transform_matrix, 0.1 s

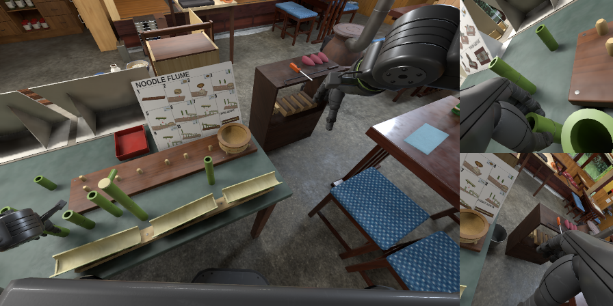R 467 -207 351, 0 0 -100, 100 0 0, 81, tips 13 -10 103, 18 89 104, 3 90 105, -11 90 102, -24 88 86. L 266 563 33, 0 0 -100, -34 -94 0, 19, tips 13 -21 104, 18 -52 105, 3 -54 106, -11 -46 102, -24 -48 92. Base. Camera 126 3 629, 61 2 -80, 3 -100 0
right matrix: 0.001 1.000 -0.003 0.467 1.000 -0.001 -0.001 -0.207 -0.001 -0.003 -1.000 0.351; gripper: 0.081; thumb: 0.013 -0.010 0.103; index: 0.018 0.089 0.104; middle: 0.003 0.090 0.105; ring: -0.011 0.090 0.102; little: -0.024 0.088 0.086
left matrix: 0.939 -0.344 0.000 0.266 -0.344 -0.939 0.003 0.563 -0.001 -0.002 -1.000 0.033; gripper: 0.019; thumb: 0.013 -0.021 0.104; index: 0.018 -0.052 0.105; middle: 0.003 -0.054 0.106; ring: -0.011 -0.046 0.102; little: -0.024 -0.048 0.092
base: 0.000 0.000 0.000

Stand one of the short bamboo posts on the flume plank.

right matrix: 0.001 1.000 -0.002 0.468 1.000 -0.001 0.000 -0.207 0.000 -0.002 -1.000 0.351
left matrix: 0.933 -0.360 -0.001 0.267 -0.360 -0.933 0.002 0.563 -0.002 -0.001 -1.000 0.046; gripper: 0.004; thumb: 0.014 -0.035 0.101; index: 0.018 -0.045 0.103; middle: 0.003 -0.047 0.104
